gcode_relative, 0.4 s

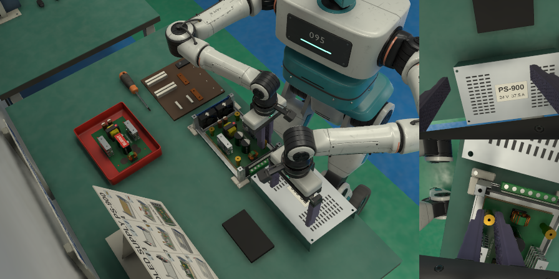R 348 -23 51, 0 0 -100, 99 -15 0, 16. L 519 191 168, 0 0 -100, -25 -97 0, 128. Base. Camera 1035 475 1267, -40 -43 -81, -65 75 -8

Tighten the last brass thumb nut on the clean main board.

T1 G91 G1 X0.0 Y0.0 Z0.0 A0.0 B0.0 C-44.1 S0.0
